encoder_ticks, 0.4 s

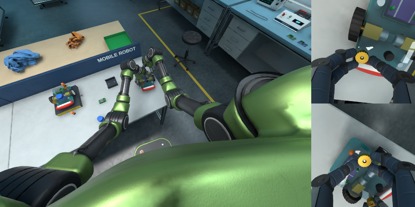R joints 0 34 71 27 -75 137, 718 -171 927, 0 0 -100, -74 -68 0, 19, tips 0 -18 144, 12 21 146, -12 16 146. L joints -25 33 72 31 -80 129, 623 -90 926, 0 0 -100, 22 -97 0, 19, tips 0 18 144, 12 -20 147, -12 -15 146. Torso joints 649. Base. Camera 94 -21 1633, 41 -14 -90, -33 -94 0
2045,2435,2852,2353,1200,3610,19,0,-18,144,12,21,146,-12,16,146,1767,2426,2867,2403,1140,3516,19,0,18,144,12,-20,147,-12,-15,146,649,0,0,2048

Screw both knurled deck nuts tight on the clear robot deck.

2061,2474,2810,2445,1102,3434,17,0,-18,144,12,19,146,-12,16,145,1750,2406,2926,2298,1193,3717,19,0,18,144,12,-19,146,-12,-17,146,649,0,0,2048
